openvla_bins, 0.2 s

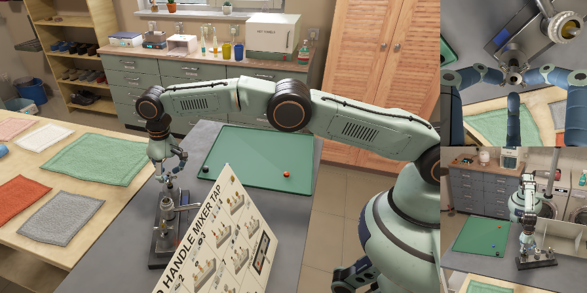R -165 89 907, 4 81 59, -93 25 -28, 31, tips 0 -23 133, 20 12 133, -20 11 132. Base. Camera 738, -5 -81 -59

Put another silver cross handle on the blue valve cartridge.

128 128 128 127 128 128 55 128 128 128 128 128 128 128 128 128 128 128 128
